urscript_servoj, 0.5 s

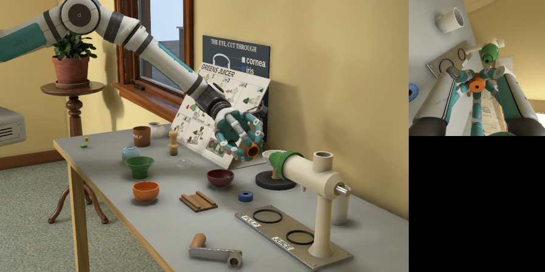R joints 42 57 72 -88 64 -164, 456 -660 156, -37 -88 -31, -91 26 33, 28, tips 0 -21 147, 20 -6 146, 13 18 147, -14 19 147, -21 -6 147. Torso joints 698. Base. Camera -476 -1385 532, 70 66 -28, 69 -73 0
servoj([0.7338, 1.0025, 1.2601, -1.5329, 1.1152, -2.8677])
rq_move(209)
set_thumb([0.000, -0.021, 0.147])
set_index([0.020, -0.006, 0.146])
set_middle([0.013, 0.018, 0.147])
set_ring([-0.014, 0.019, 0.147])
set_little([-0.021, -0.006, 0.147])
set_torso([0.698])
set_base([0.000, 0.000, 0.0000])

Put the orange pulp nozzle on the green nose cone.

servoj([0.8063, 1.1292, 1.2015, -1.8946, 1.2028, -2.8919])
rq_move(233)
set_thumb([0.000, -0.008, 0.141])
set_index([0.007, -0.003, 0.139])
set_middle([0.002, 0.005, 0.139])
set_ring([-0.003, 0.004, 0.138])
set_little([-0.005, -0.002, 0.139])
